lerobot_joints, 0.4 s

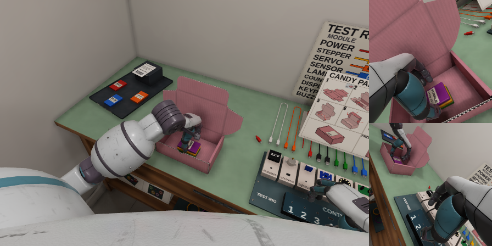R joints 62 55 -51 127 56 -54 8, 599 -90 965, 17 13 -98, 58 79 21, 60, tips 21 18 153, 30 98 155, 5 98 154. L joints 22 38 0 122 23 -84 33, 605 387 866, 0 -1 -100, -97 -25 0, 63, tips 22 -16 153, 30 -99 154, 6 -99 154. Torso joints 490. Base. Camera 167 28 1558, 51 46 -72, 68 -74 1
{"right_j1.pos": 61.9, "right_j2.pos": 54.6, "right_j3.pos": -51.0, "right_j4.pos": 127.0, "right_j5.pos": 56.4, "right_j6.pos": -53.5, "right_j7.pos": 8.2, "right_grip.pos": 50, "right_thumb_x.pos": 21.4, "right_thumb_y.pos": 17.6, "right_thumb_z.pos": 153.1, "right_index_x.pos": 30.0, "right_index_y.pos": 97.7, "right_index_z.pos": 154.5, "right_middle_x.pos": 5.4, "right_middle_y.pos": 98.3, "right_middle_z.pos": 154.3, "left_j1.pos": 22.4, "left_j2.pos": 38.4, "left_j3.pos": -0.2, "left_j4.pos": 122.4, "left_j5.pos": 22.8, "left_j6.pos": -84.3, "left_j7.pos": 32.9, "left_grip.pos": 53, "left_thumb_x.pos": 21.6, "left_thumb_y.pos": -16.1, "left_thumb_z.pos": 153.4, "left_index_x.pos": 30.2, "left_index_y.pos": -99.3, "left_index_z.pos": 154.4, "left_middle_x.pos": 5.9, "left_middle_y.pos": -99.5, "left_middle_z.pos": 154.2, "t1.pos": 490.3, "forward.pos": 0.0, "left.pos": 0.0, "turn_left.pos": 0.0}

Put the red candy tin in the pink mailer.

{"right_j1.pos": 61.9, "right_j2.pos": 54.6, "right_j3.pos": -51.1, "right_j4.pos": 127.1, "right_j5.pos": 56.3, "right_j6.pos": -53.6, "right_j7.pos": 8.3, "right_grip.pos": 51, "right_thumb_x.pos": 21.5, "right_thumb_y.pos": 17.4, "right_thumb_z.pos": 153.1, "right_index_x.pos": 30.0, "right_index_y.pos": 97.6, "right_index_z.pos": 154.5, "right_middle_x.pos": 5.4, "right_middle_y.pos": 97.7, "right_middle_z.pos": 154.5, "left_j1.pos": 25.7, "left_j2.pos": 41.0, "left_j3.pos": 4.8, "left_j4.pos": 125.4, "left_j5.pos": 26.5, "left_j6.pos": -92.8, "left_j7.pos": 35.1, "left_grip.pos": 50, "left_thumb_x.pos": 21.6, "left_thumb_y.pos": -18.1, "left_thumb_z.pos": 153.4, "left_index_x.pos": 30.1, "left_index_y.pos": -98.7, "left_index_z.pos": 154.4, "left_middle_x.pos": 5.9, "left_middle_y.pos": -98.4, "left_middle_z.pos": 154.2, "t1.pos": 490.4, "forward.pos": 0.0, "left.pos": 0.0, "turn_left.pos": 0.0}
